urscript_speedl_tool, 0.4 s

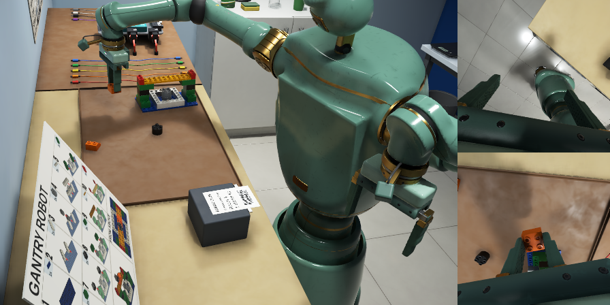R -294 641 1246, -2 100 -2, -57 1 82, 31. L 313 526 566, 0 100 0, -65 0 76, 110. Base. Camera 1563, 5 57 82, 100 -9 0

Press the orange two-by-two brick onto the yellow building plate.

speedl(in_tool([-0.259, -0.016, -0.117, 0.01, -0.01, 0.24]), a=5) # right
rq_move(207) # right
speedl(in_tool([0.000, 0.000, 0.000, 0.00, 0.00, 0.00]), a=5) # left
rq_move(0) # left
set_base([0.000, 0.000, 0.000])
